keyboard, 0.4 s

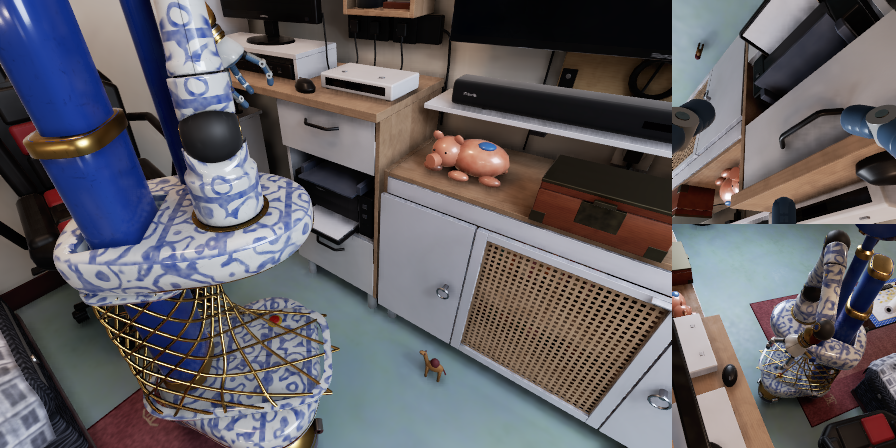R -242 294 1030, 47 88 10, 40 -31 86, 88, tips 0 -57 147, 43 25 147, -43 25 147. Camera 1200, -3 60 80, 100 5 0

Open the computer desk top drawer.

> d64 f49 w24 i11 e15 l13 x15 thumb 0 7 0 index -1 -1 0 middle 1 -1 0
